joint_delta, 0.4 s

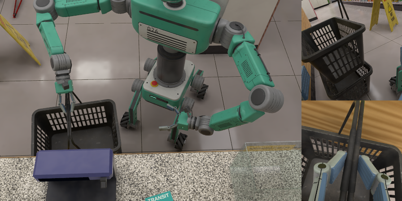R joints 83 64 91 113 67 40 24, 589 -281 674, 62 42 -66, 56 -83 0, 19. L joints 100 37 25 115 69 -47 -5, 386 106 572, 11 -98 -15, -99 -11 -5, 116. Torso joints 18. Base. Camera 1117 334 1888, -51 -20 -84, -41 91 2

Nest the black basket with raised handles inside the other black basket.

R500504501501503497497483 L500499501501503503498500 B500501500
